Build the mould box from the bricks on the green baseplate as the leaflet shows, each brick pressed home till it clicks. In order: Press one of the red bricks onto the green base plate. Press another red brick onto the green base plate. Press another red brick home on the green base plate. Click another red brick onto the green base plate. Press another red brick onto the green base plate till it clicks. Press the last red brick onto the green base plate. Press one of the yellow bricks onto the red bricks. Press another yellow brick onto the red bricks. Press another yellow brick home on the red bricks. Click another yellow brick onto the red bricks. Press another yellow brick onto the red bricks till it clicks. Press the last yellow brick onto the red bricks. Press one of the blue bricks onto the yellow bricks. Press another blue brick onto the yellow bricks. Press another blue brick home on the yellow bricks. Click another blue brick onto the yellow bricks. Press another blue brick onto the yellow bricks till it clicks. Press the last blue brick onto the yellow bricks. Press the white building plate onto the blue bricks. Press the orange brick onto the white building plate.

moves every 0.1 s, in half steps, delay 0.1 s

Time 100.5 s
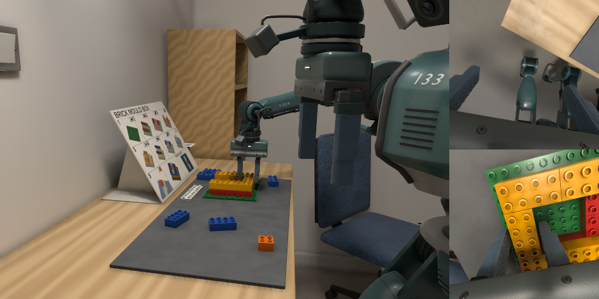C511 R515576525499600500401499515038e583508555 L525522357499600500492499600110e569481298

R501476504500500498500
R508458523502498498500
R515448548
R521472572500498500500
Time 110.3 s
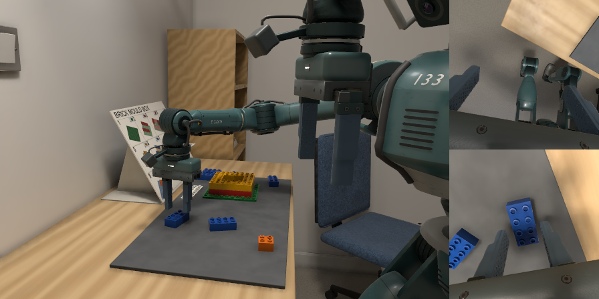C511 R468577464500600500410500543042e524526513 L525522357499600500492500600110e569481298

hold
R500508502
R500516502
R500520502
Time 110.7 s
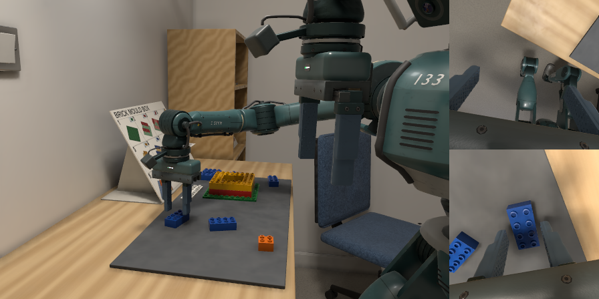C511 R467578463500600500410500543042e524526513 L525522357499600500492499600110e569481298

R500522500
R500518500
R500510500
hold
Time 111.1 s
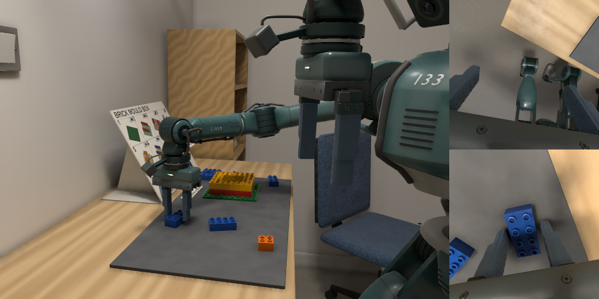C511 R467582464500600500410500543042e525528512 L525522357499600500492499600110e569481298

hold
R500500500500500500460
R500500500500500500460
R500500500500500500464
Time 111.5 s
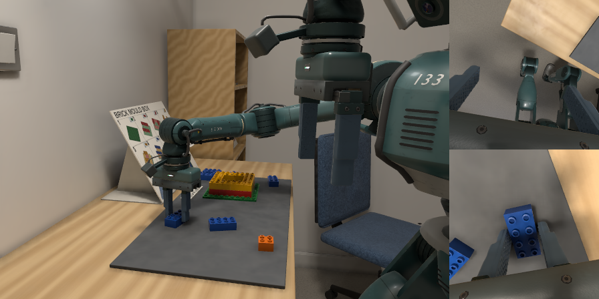C511 R467582464500600500410500543032e525528512 L525522357499600500492499600110e569481298

hold
R500498502
R504490511
R510480525500496500500
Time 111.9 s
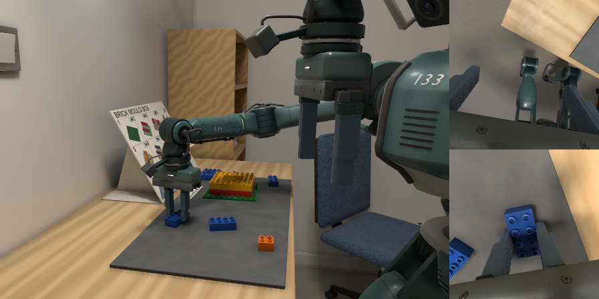C511 R468582464500600500410500543030e525528512 L525522357499600501492499600110e569481298

R520468547500492500500
R529462570500488500500
R533460586498486498500
R536462591500486498500
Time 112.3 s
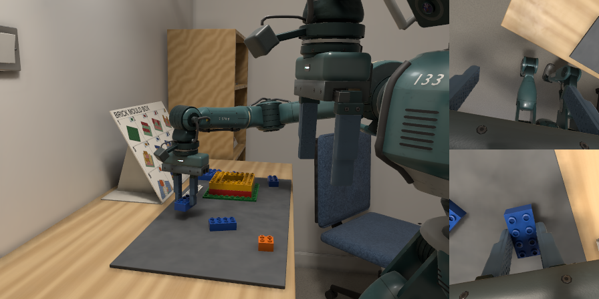C511 R473574479499600500406500535030e532524526 L525522357499600501492499600110e569481298

R539466593500486498500
R539468593500486498500
R539474593500488500500
R537480595500488500500
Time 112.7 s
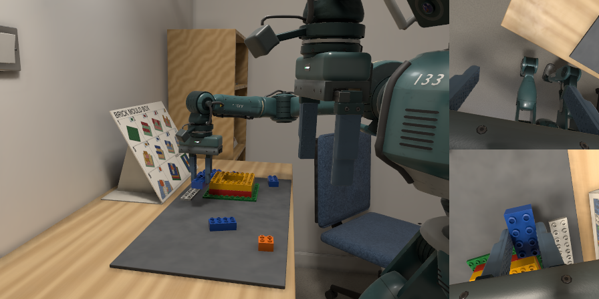C511 R481567497500600500403500526030e542520537 L525522357499600501492499600110e569481298

R537490593500486498500
R535502585500488498500
R525510563502492500500
R514514536502494500500
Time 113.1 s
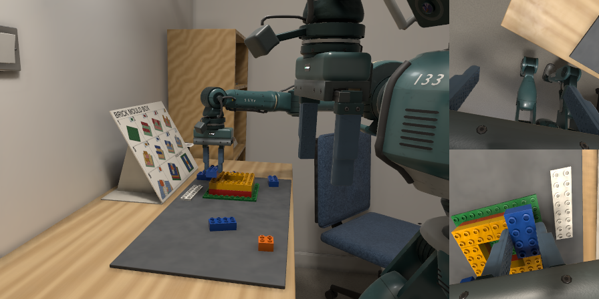C511 R489566518500600500401500517030e558516547 L526522357499600501492499600110e569481298

R507510515
hold
R500500500
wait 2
R500508500
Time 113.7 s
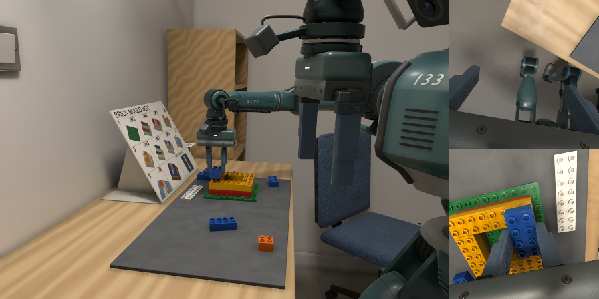C511 R490568520500600500401500515030e560516548 L525522357499600500492499600110e569481298

R500514500
R498516500
R498514500
R500514500
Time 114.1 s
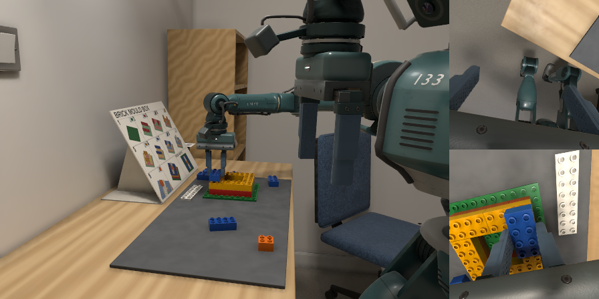C511 R490570520500600500401500515030e559516548 L525522357499600500492499600110e569481298

R500520500
R500526500498500500500
R500528500
R500528500
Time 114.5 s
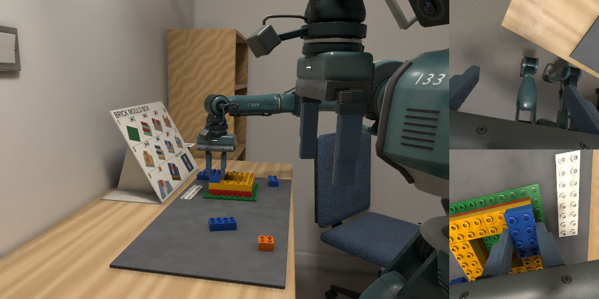C511 R490571520499600500401499515030e560517548 L526522357499600501492499600110e569481298

R500530500
R500518500
R500506500
R500504500
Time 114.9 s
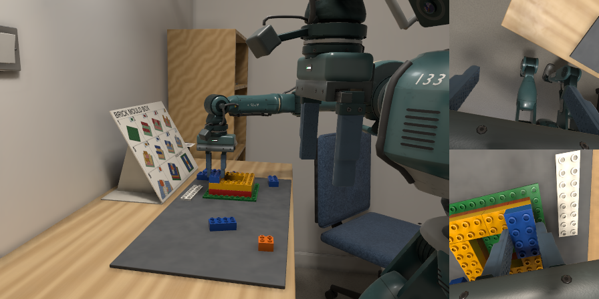C511 R490571520499600500401499515030e560517548 L526522357499600501492499600110e569481298

R500504500500500500500
hold
hold
R500500500
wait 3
R500500500500500500512
hold
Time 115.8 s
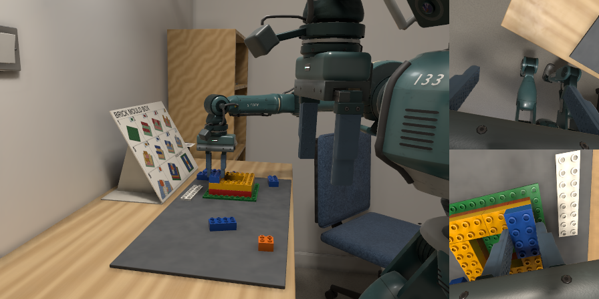C511 R490571520499600500401499515030e560517548 L525522357499600500492499600110e569481298

hold
hold
hold
R500492500
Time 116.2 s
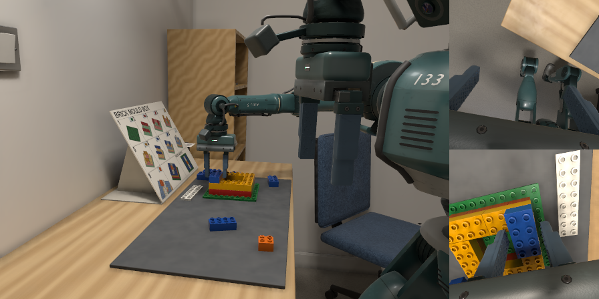C511 R490571520499600500401499515042e560517548 L525522357499600500492499600110e569481298

R500478498
R502464479500516498500
R504458455500534498500
R506472428500546500500
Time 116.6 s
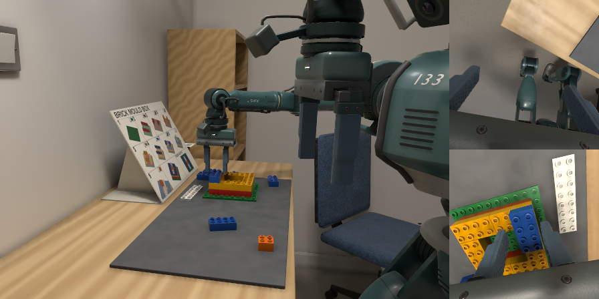C511 R490566517500600500403500524042e559516548 L525522357499600500492500600110e569481298

R508492407500552500500
R509510399502554500500
R508520397502556500500
R509526399500556500500
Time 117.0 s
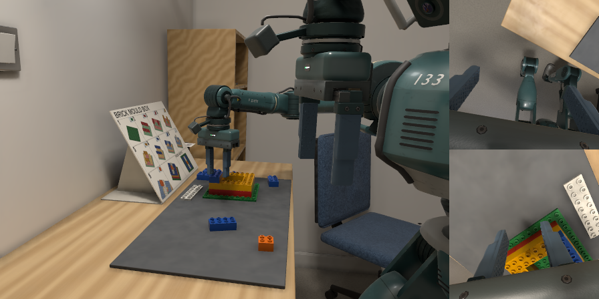C511 R492565493500600501423500564042e549520542 L525522357499600500492500600110e569481298

R509528399498556500500
R507530399500556502500
R507532401500556500500
R508530409500552500500e457524451
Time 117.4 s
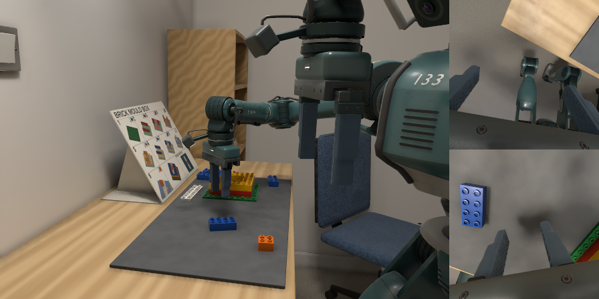C511 R494571474500600500451500587042e541524534 L525522357499600500492500600110e569481298

R508528417500548500500e461520452
R505522438500536502500
R501514461500522502500
R501506482498510500500
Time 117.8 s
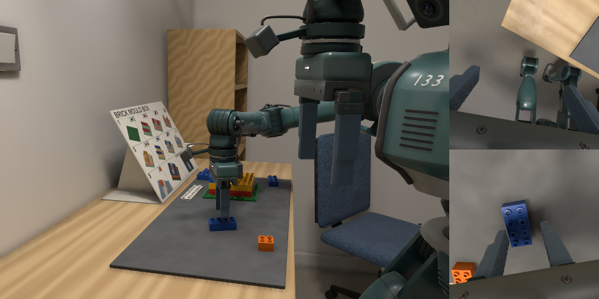C511 R495577458500600501481499598042e532529523 L525522357499600500492499600110e569481298

hold
hold
R500508502500502500500
R502516500
